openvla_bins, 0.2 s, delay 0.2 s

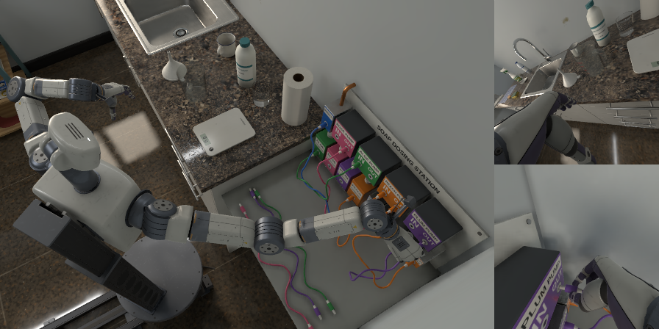R 529 257 1145, 59 21 78, 41 75 -51, 1, tips 13 36 124, 15 60 126, 6 45 63, -10 43 56, -22 42 51. L -481 -224 1424, 4 50 87, -46 78 -42, 96, tips 15 12 123, 21 -106 124, 4 -106 125, -13 -107 122, -28 -104 102. Base. Camera 1375, -4 -50 -87

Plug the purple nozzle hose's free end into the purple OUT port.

127 128 128 128 128 128 0 128 121 131 127 136 132 128 128 128 128 128 128 128 128 128 128 128 128 128 128 128 255 128 128 128 128 128 128 128 128 128 128 128 128 128 128 128 128 128 128
